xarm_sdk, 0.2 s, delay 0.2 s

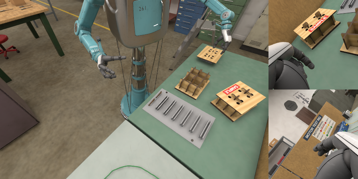R 381 -329 1227, 76 63 16, 65 -76 -4, 96, tips 15 -12 123, 21 106 124, 4 106 125. L 367 466 1047, -8 -16 -98, -98 21 5, 44, tips 15 -6 124, 16 -87 125, 6 -44 74. Base. Camera 830 -488 1587, -59 31 -74, 49 87 -2
right.set_servo_cartesian([381.5, -329.0, 1227.1, -14.7, -80.6, -125.2])
right.set_gripper_position(850)
right.move_thumb(15.0, -12.0, 123.1)
right.move_index(21.2, 105.6, 124.2)
right.move_middle(4.0, 106.3, 125.3)
left.set_servo_cartesian([367.0, 465.7, 1046.9, 177.2, -10.1, -101.7])
left.set_gripper_position(392)
left.move_thumb(15.3, -6.2, 124.4)
left.move_index(15.5, -87.2, 125.2)
left.move_middle(6.2, -43.6, 74.0)
base.move(0.0, 0.0, 0.0)

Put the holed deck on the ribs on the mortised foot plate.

right.set_servo_cartesian([381.6, -329.0, 1227.0, -14.8, -80.6, -125.1])
left.set_servo_cartesian([288.9, 552.9, 1041.4, 179.6, -1.9, -117.9])
left.move_thumb(14.7, -6.0, 124.4)
left.move_index(15.5, -86.8, 125.4)
left.move_middle(5.7, -43.6, 74.3)
base.move(0.1, 0.0, 0.0)
